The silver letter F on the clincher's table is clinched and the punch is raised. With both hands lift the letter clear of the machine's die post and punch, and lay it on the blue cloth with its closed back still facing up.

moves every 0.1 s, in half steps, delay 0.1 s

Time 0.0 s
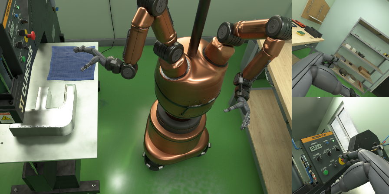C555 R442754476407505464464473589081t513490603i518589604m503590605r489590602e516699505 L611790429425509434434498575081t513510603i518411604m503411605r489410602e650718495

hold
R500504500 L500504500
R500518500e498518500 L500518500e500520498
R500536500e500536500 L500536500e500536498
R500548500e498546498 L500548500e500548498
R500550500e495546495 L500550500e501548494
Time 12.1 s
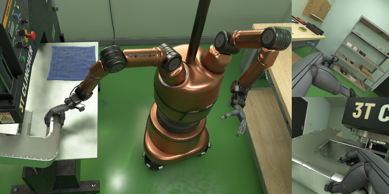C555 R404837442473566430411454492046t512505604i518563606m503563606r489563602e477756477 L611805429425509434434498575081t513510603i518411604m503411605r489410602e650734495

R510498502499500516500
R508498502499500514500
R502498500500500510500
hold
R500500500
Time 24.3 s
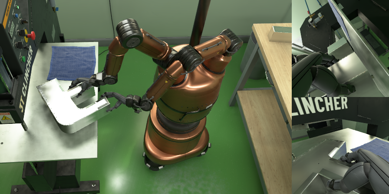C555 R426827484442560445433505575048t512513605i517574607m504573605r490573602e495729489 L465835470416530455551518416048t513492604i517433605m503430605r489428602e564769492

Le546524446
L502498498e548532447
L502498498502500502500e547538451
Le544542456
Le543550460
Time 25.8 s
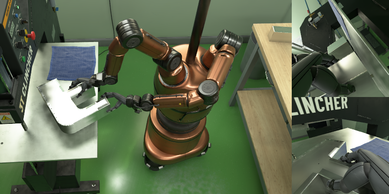C555 R426827484442560445434505575048t512512605i517574607m504572605r490572602e495729489 L465835470416530455551518416047t512491604i517432605m503430605r489427602e590804471

R500492518498500500500 L500498510502502500500
R499488535498504500500 L497492522500504502500
R498486551498506500500 L495492536500508502500
R500484569498510502500 L494492550500510502500
R501484584496512501500 L493490562500512502500
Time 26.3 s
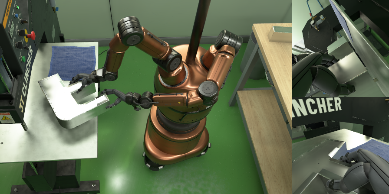C555 R426825494439560448438505578048t512512605i517574607m504572605r490572602e495727493 L464833478413528460546517413047t512491604i517432605m503430605r489427602e589803471

R501486592496512501500 L492492568500514502500
R500488596496514501500 L489494571500516502500
R498492596498514502500 L489496571500516502500
R498494598498514502500 L487498573502514500500
R498496598498514502500 L487500573502514500500
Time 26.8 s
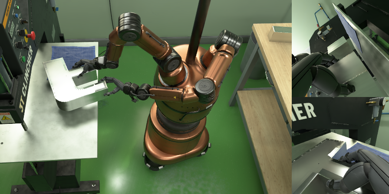C555 R425823518432558456449506586048t512512605i517574607m504572605r490572602e493728498 L461831497408527472533516407047t512491604i517432605m503430605r489427602e584802473

R498498598498514500500 L485502572502516500500
R498502598498516500500 L483506574502516500500e465498521
R496504595498516500500 L483510574502516500500
R495510593500514500500 L483514572502514500500t506470494
R495514591500512500500 L481518570502514500500
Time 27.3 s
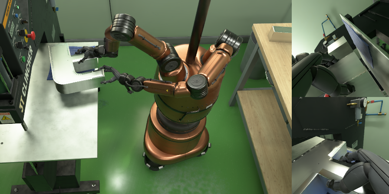C555 R424824543426558466462506592048t512512605i517574607m504572605r490572602e485733501 L456832517405526485519516403047t512491604i517432605m503430605r489427602e575801479

R497518585498512500500t502530492i499494501m501486498r499496500 L482524566502514500500
R497522575498512500500 L484526558502512500500
R498526561500510502500 L486530546502510498500
R498528547500506502500 L491534535502508498500
R499530533498504500500 L495534523
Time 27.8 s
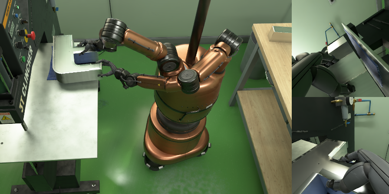C555 R423831560423558474472506596048t512512605i517574608m503572605r489572602e475744506 L452839531404527496509516402048t512491604i517432605m503430605r489427602e566801487

R502526521 L497530516502502500500
R502518511 L499524506e498524508
R503512507 L502516502e499522504
L502508500e502514500
Rt500530492i500494500r500498500 Le504508499
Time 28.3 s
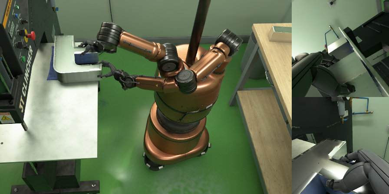C555 R423836563422558475473506596048t513512605i517574608m504572605r489572602e472749507 L452844533404526497508516402048t512491604i518432605m503430605r489427602e565806488

hold
hold
R500504502500500500500t500524495i500495501m500489499r500498500 Lt506476496i499515498m500508499r500503500
Rt500509499i500498500m500496500r500499500 Lt502491500i500506500m500503500r500501500
Rt500499500i500501500m500501500r500501500 Lt500501500i500499500m500499500r500499500
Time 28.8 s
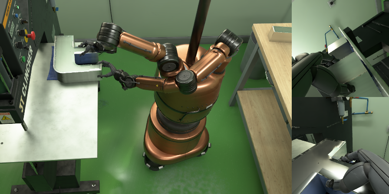C555 R423836563422558476473505596049t513511605i517574608m504572605r489572602e472749507 L452844533404526497508516402048t512492604i518432605m503430606r489427602e565806488

Rt500497500i500502500m500503500r500503500 Lt500503500i500497500m500497500r500497500
Rt499497499i500504499m500506500r500506500 Lt500504500i500495500m500495500r500495500
Rt499486499i500510498m500509500r500509500 Lt501513499i500487499m500487499r500487500
R502500500t499485499i500511497 Lt501510500i500488500m500489500r500491500
Rt499491500i500510498m500504500 Lt501506500i500493500m500495500r500497500
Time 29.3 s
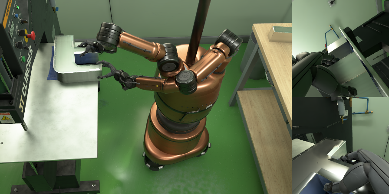C555 R423836563422558475473506596071t513498604i517583606m504580605r489580602e471749507 L452844533404527497508517402071t512503604i518420605m503418605r489416603e565806488

Rt500499500i500504499 Li500499500m500501500r500503500
Ri500500499 Lt500498500
Rt500502500 Le504510499
Ri500496500
R502496500t500501500i500497500 L502496500
